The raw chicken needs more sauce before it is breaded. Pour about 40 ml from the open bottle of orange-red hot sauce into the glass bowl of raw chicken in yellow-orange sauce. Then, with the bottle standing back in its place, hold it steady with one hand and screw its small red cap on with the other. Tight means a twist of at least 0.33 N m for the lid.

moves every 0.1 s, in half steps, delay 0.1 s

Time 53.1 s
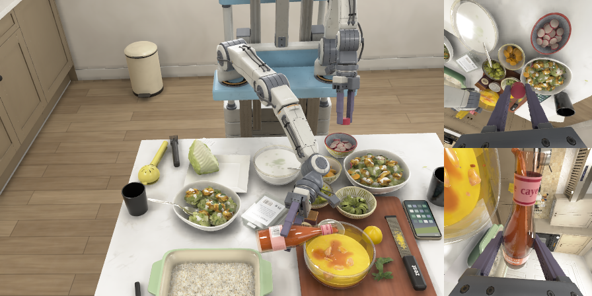C538 R527716429457520412484402485062e530675548 L585700533497591458584525548030e592598619

hold
hold
hold
hold
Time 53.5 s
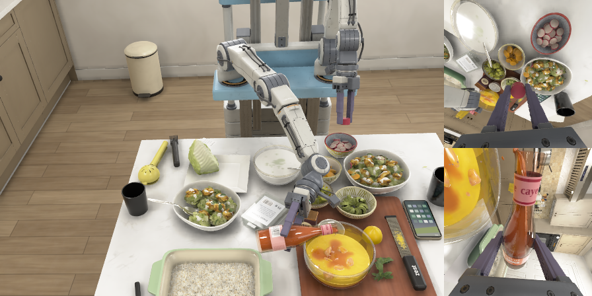C538 R527716429457520412484402485062e530675548 L585700533497591458584525548030e592598619

hold
hold
hold
hold
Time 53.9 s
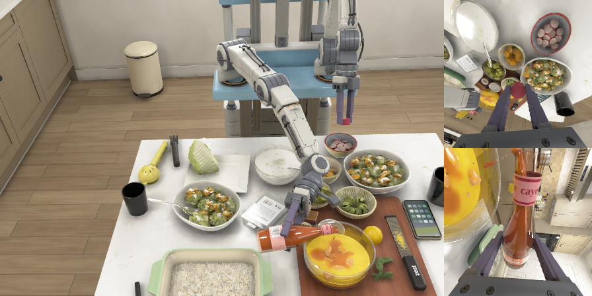C538 R527716429457520412484402485062e530675548 L585700533497591458584525548030e592598619

hold
hold
hold
hold
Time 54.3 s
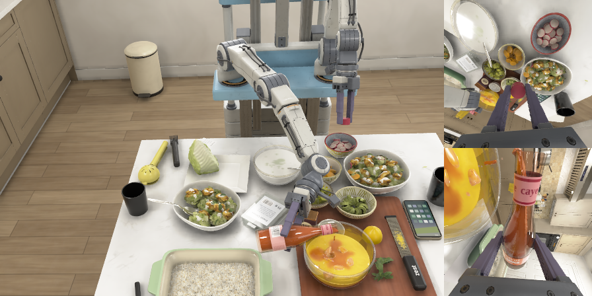C538 R527716429457520412484402485062e530675548 L585700533497591458584525548030e592598619

R500496500500500502500
hold
hold
R500498500498500502500
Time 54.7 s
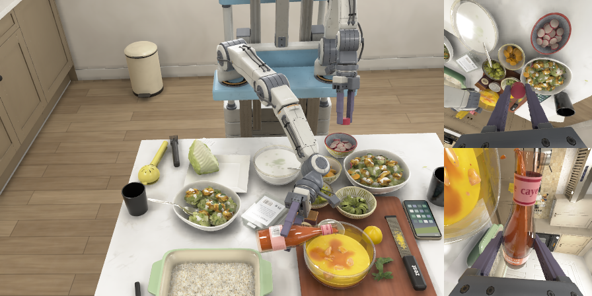C538 R527716429457520412485402485062e530675548 L585700533497591458584525548030e592598619

hold
hold
R500498500500500502500
hold
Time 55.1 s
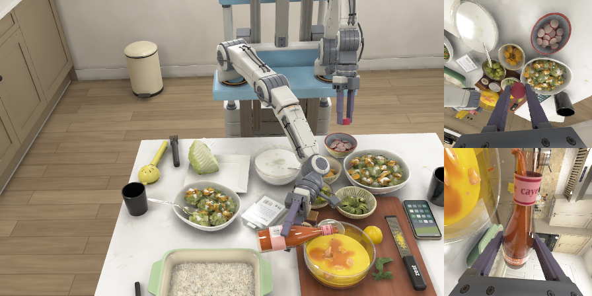C538 R527716429457519412486402486062e530675548 L585700533497591458584525548030e592598619

R500498500500500502500
hold
hold
hold
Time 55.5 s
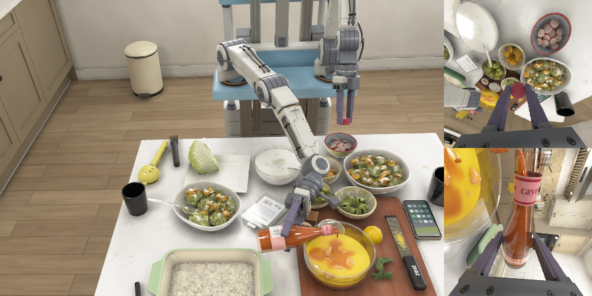C538 R527716429457519412487402485062e530676548 L585700533497591458584525548030e592598619

hold
hold
hold
hold
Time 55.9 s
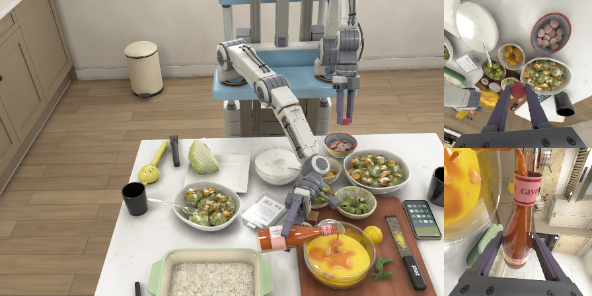C538 R527716429457519412487402486062e530676548 L585700533497591458584525548030e592598619

hold
hold
hold
hold
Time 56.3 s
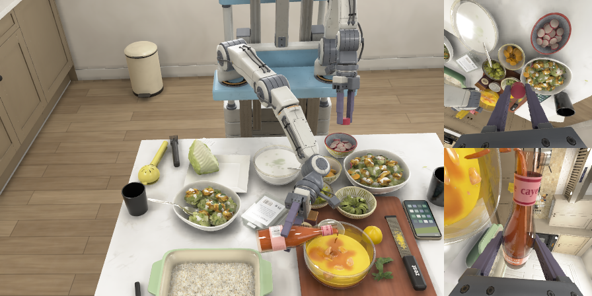C538 R527716429457519412487402486062e530676548 L585700533497591458584525548030e592598619

hold
hold
hold
hold
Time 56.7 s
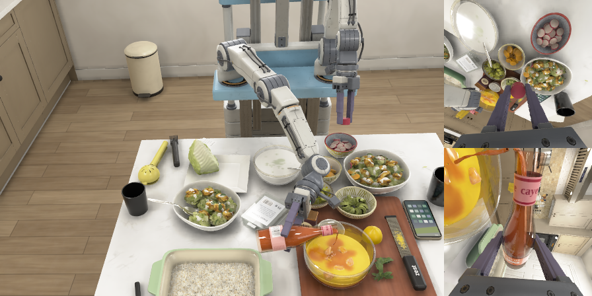C538 R527716429457519412487402486062e530676548 L585700533497591458584525548030e592598619

hold
hold
hold
hold
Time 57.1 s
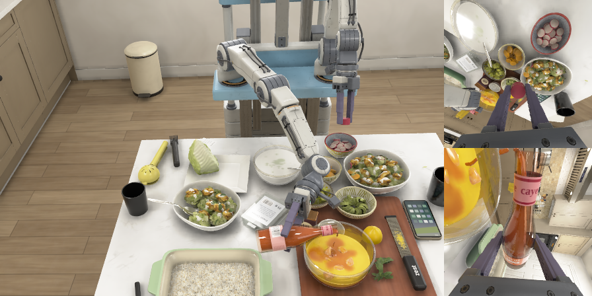C538 R527716429457519412487402486062e530676548 L585700533497591458584525548030e592598619

R500498502500500496500
R502498502501500490500
R502498502500500484500
R502500500500500482500
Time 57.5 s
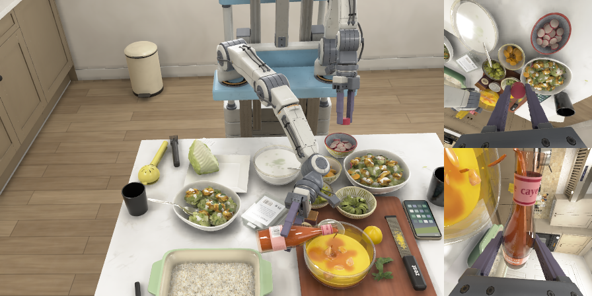C538 R527716429457521412483403485062e530675548 L585700533497591458584525548030e592598619

R500498500500500482500
R500500500500500482500
R500500502500500482500
R502498502500500484500
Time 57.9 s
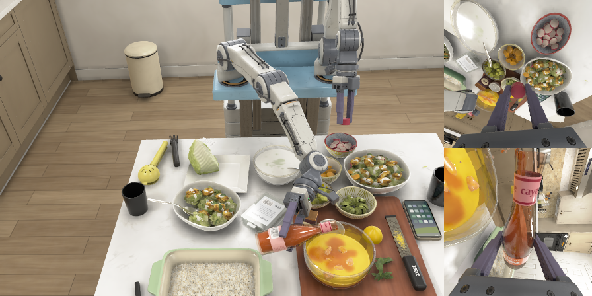C538 R527717429460526412471405485062e529671548 L585700533497591458584525548030e592598619

hold
hold
R500498500500500498500
hold
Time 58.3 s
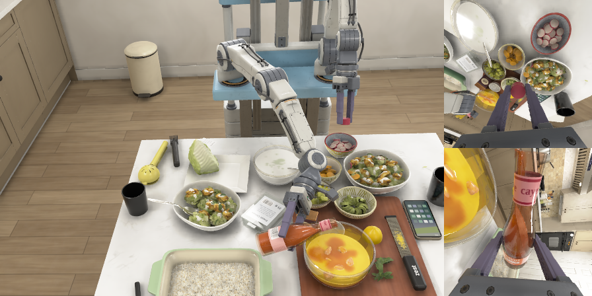C538 R527716429462528412467407485062e528669548 L585700533497591458584525548030e592598619

hold
hold
hold
hold
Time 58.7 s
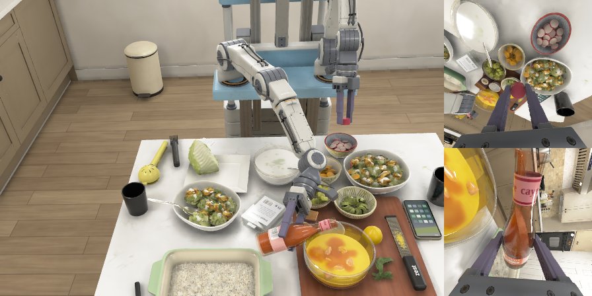C538 R527717429462528412466407485062e528669548 L585700533497591458584525548030e592598619

hold
hold
hold
hold
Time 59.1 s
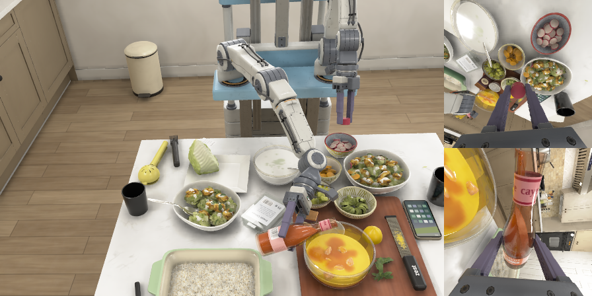C538 R527716429462528412466407485062e528669548 L585700533497591458584525548030e592598619

hold
hold
hold
hold
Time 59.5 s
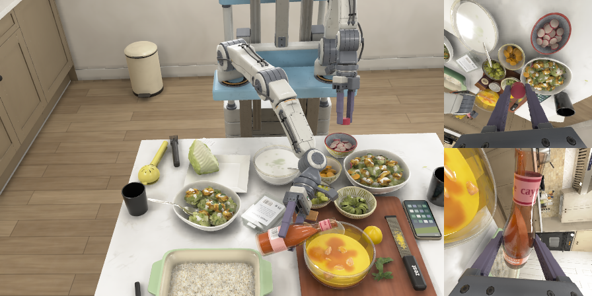C538 R527716429462528412466407485062e528669548 L585700533497591458584525548030e592598619

hold
hold
hold
hold
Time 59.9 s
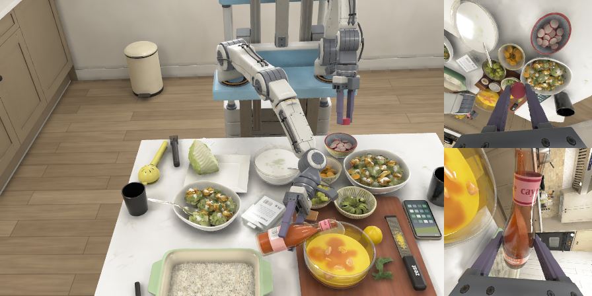C538 R527716429462528412466407485062e528669548 L585700533497591458584525548030e592598619

hold
hold
hold
hold
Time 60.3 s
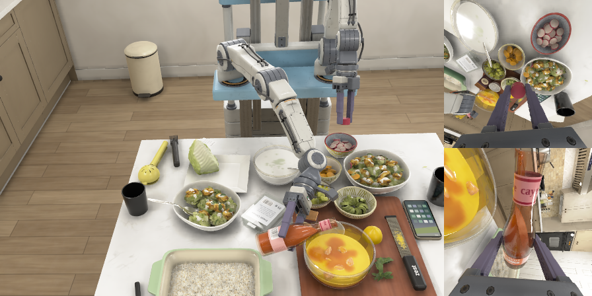C538 R527716429462528412466407485062e528669548 L585700533497591458584525548030e592598619

hold
hold
hold
hold
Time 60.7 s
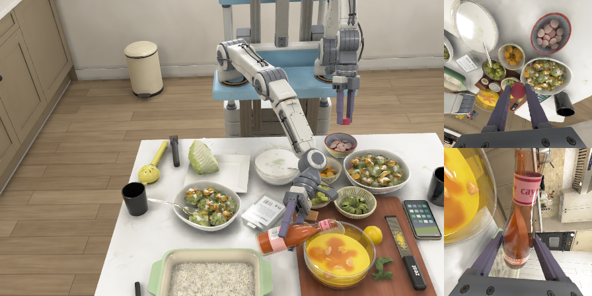C538 R527716429462528412466407485062e528669548 L585700533497591458584525548030e592598619

hold
hold
hold
hold
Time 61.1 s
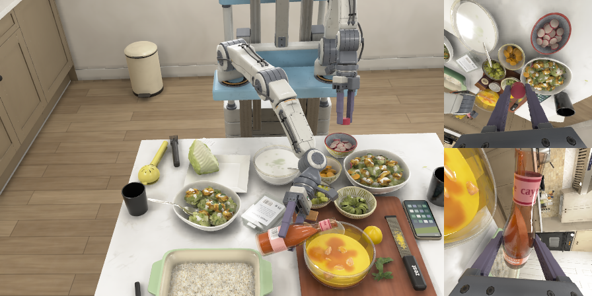C538 R527716429462528412466407485062e528669548 L585700533497591458584525548030e592598619

hold
hold
hold
hold
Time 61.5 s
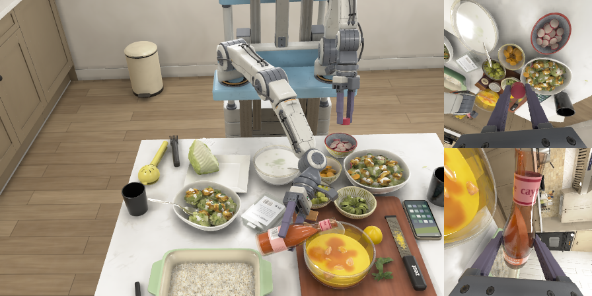C538 R527716429462528412466407485062e528669548 L585700533497591458584525548030e592598619

hold
hold
hold
hold
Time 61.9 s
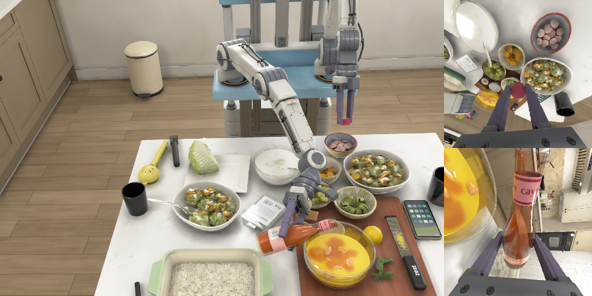C538 R527716429462528412466407485062e528669548 L585700533497591458584525548030e592598619

hold
hold
hold
hold
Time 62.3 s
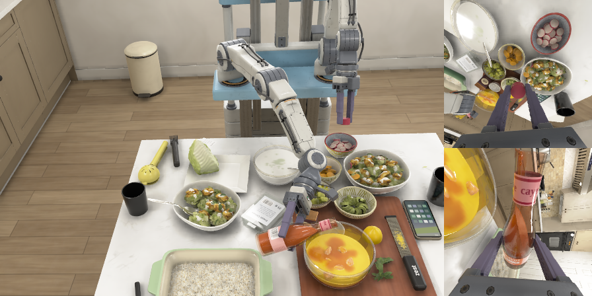C538 R527716429462528412466407485062e528669548 L585700533497591458584525548030e592598619

hold
hold
hold
hold
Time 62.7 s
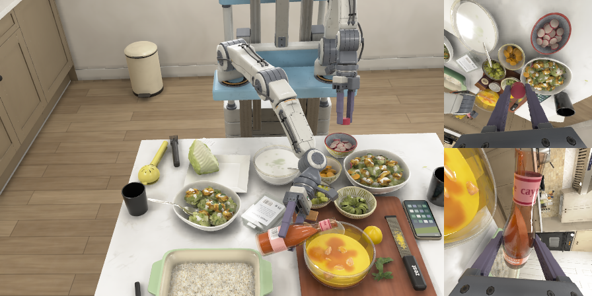C538 R527716429462528412466407485062e528669548 L585700533497591458584525548030e592598619

hold
hold
hold
hold
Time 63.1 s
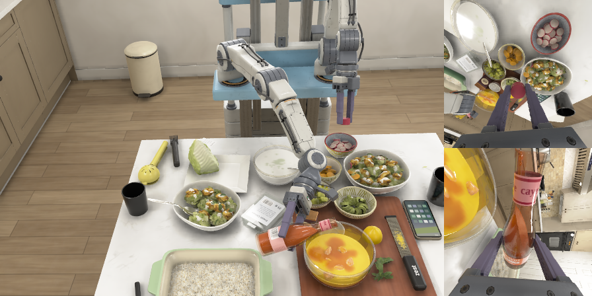C538 R527716429462528412466407485062e528669548 L585700533497591458584525548030e592598619

hold
hold
hold
hold
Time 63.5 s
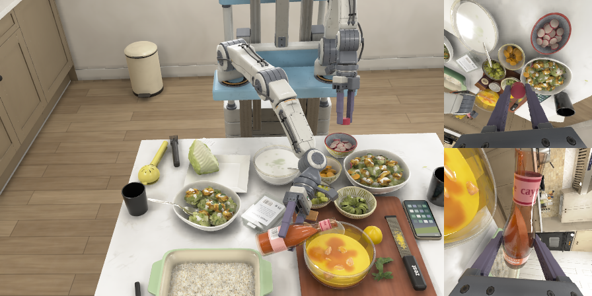C538 R527716429462528412466407485062e528669548 L585700533497591458584525548030e592598619

hold
hold
R500494502500500496500
R500488504501500488500
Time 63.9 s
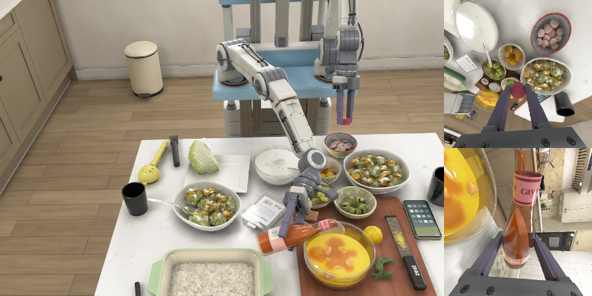C538 R527716429462528412466407485062e528669548 L585700533497591458584525548030e592598619

R501478506501500476500
R501472510500500466500
R502466514501500458500
R502464516501500454500
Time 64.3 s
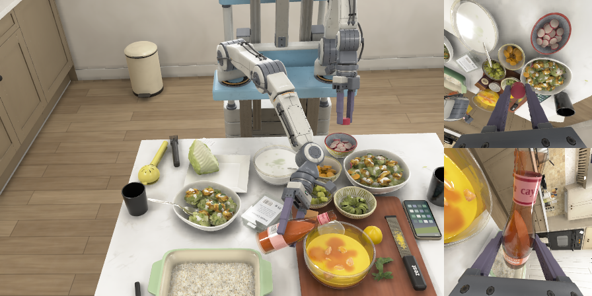C538 R528713430466534412453413484062e527663549 L585700533497591458584525548030e592598619

R500460522503500451500
R499460526503500451500
R497460530503500451500
R496464533503500451500
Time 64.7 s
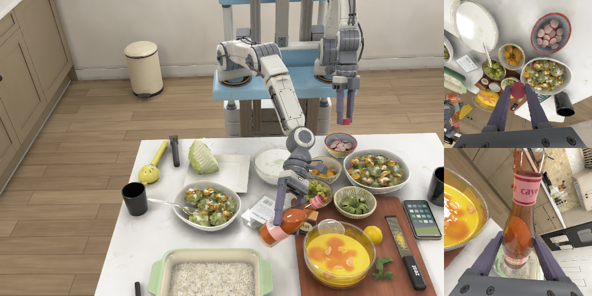C538 R528707433478543413431430483062e523650552 L585700533497591458584525548030e592598619

R498478540507498457500
R500494550514494462500
R505514566523486469500
R508528574527482473500
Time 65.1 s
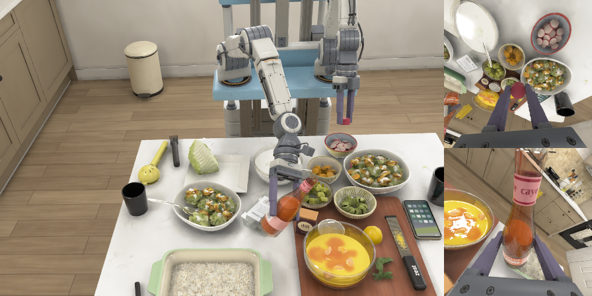C538 R528704440491552415416450479062e518638557 L585700533497591458584525548030e592598619

R509526565524482479500
R510516549517486486500
R510506535509490491500
R509502529507492491500
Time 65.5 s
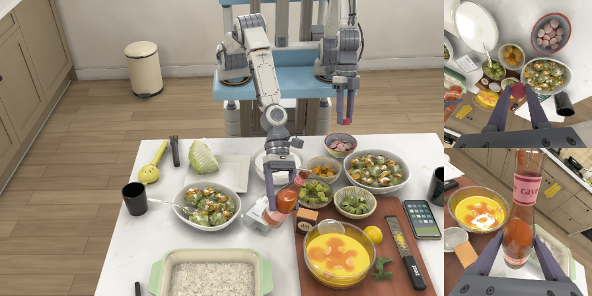C538 R529708451507563422413465464062e513629561 L585700533497591458584525548030e592598619

R507504529507492493500
R506506532507492493500
R505506530507492491500
R513498543504488485500
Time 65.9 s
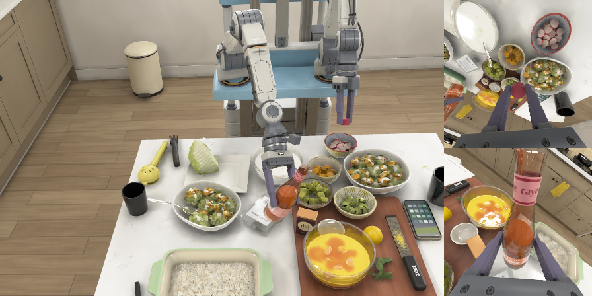C538 R530709455512565425414470460062e511627563 L585700533497591458584525548030e592598619

R519482564503482475500e475462531 Le500502502
R522466584496478466500
R516444589488478461500
R510438589482480464500
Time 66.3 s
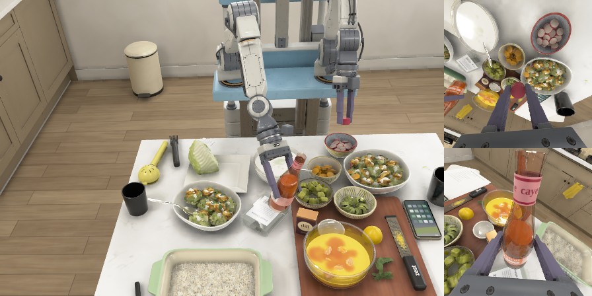C538 R533707466529564428415483450062e508622568 L585700533497591458584525547030e592599620

R508444592483478472500
R514458603488470479500
R519480617494462487500
R524496628501454492500
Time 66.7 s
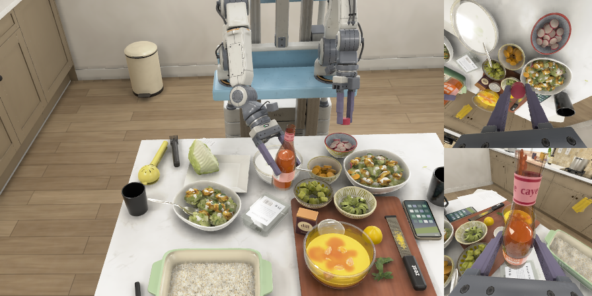C538 R535698482548551429420491440062e502614577 L585700533497591458584525548030e592599619

R527504634504450496500
R527508636506450495500
R527510638506450495500
R528510640506448495500
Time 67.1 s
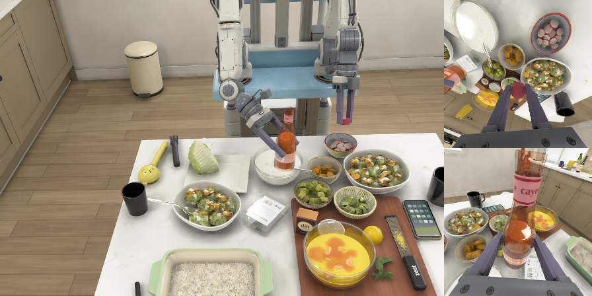C538 R539699503567550445439494421062e498610583 L585700533497591458584525548030e592599619

R528508640504448498500
R526508640504448498500
R524510640506448497500
R523512636506448497500
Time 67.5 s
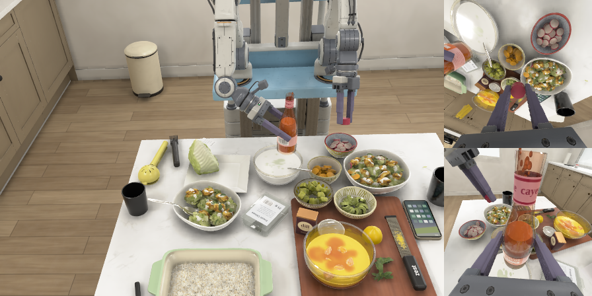C538 R544701529582549471468497405062e496608587 L585700534497591458584525548030e592599619

R525518634504448498500
R529524630504448498500
R532532625502448498500
R533538617502450498500
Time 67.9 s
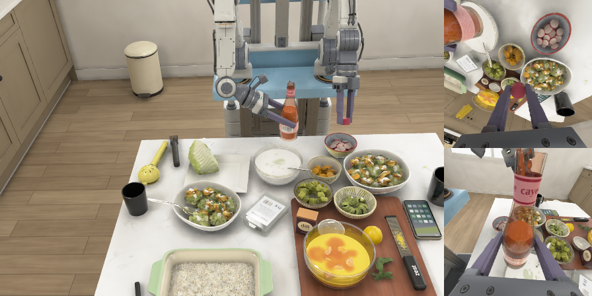C538 R548704548587549494493499400062e496608587 L585700534497591458584525548030e592599619

R531546611502450500500
R525560602502452500500
R518578587500454500500
R511598565500460500500
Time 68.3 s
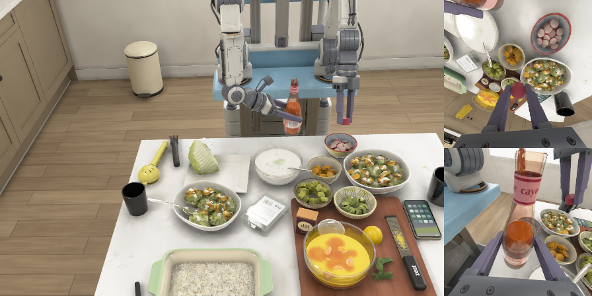C538 R553712566585549519522500402062e499611581 L585700534497591458584525548030e592599619

R505610544500470500500
R501604526500480500500
R497584512
R498558504
